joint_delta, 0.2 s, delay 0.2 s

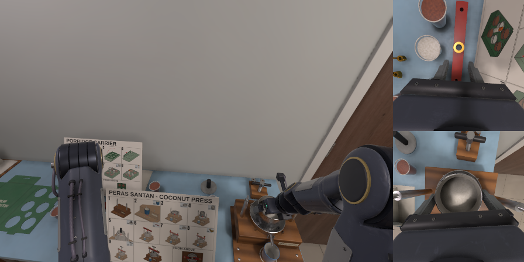R joints -32 29 -49 123 39 16 -58, 440 -250 157, 35 6 -93, 17 -98 0, 110. L joints 13 53 -39 79 -6 32 64, 469 568 60, -1 34 -94, 100 3 0, 47. Torso joints 573. Base. Camera 61 9 803, 80 8 -59, 10 -100 0

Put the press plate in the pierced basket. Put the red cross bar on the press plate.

R228449229495372631631460 L500498500501500501499500 B500500500
